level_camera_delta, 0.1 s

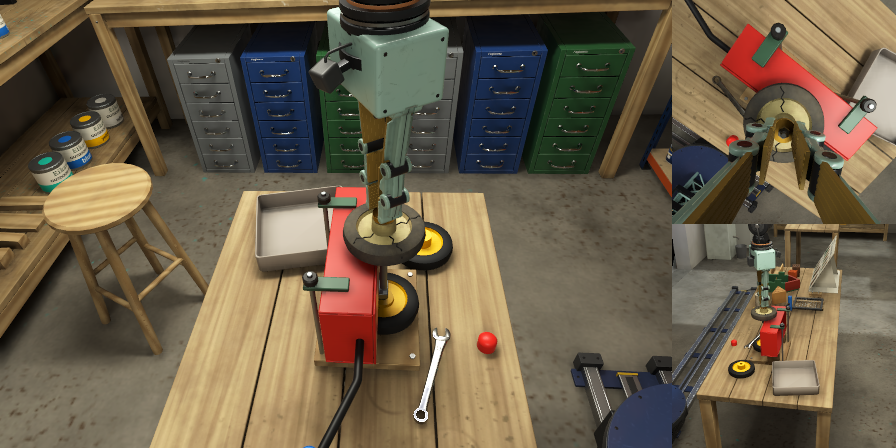R 38 416 487, 0 100 0, -41 0 91, 22. Base. Camera 1453, -4 69 73, 100 7 0

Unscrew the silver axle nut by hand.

R501500499500499500478 B500500500
